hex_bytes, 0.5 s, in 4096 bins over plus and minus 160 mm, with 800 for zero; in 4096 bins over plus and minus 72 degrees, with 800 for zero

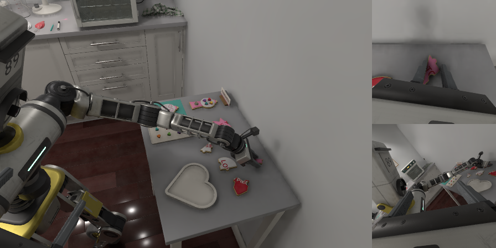R -215 348 186, 17 18 97, 89 39 -23, 110. L 300 770 566, 71 71 1, 1 0 -100, 34. Base. Camera 790, 2 71 70, 100 -3 0

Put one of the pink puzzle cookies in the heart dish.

8008008008008008000008AC8196C183D7FE7C5B57800800800
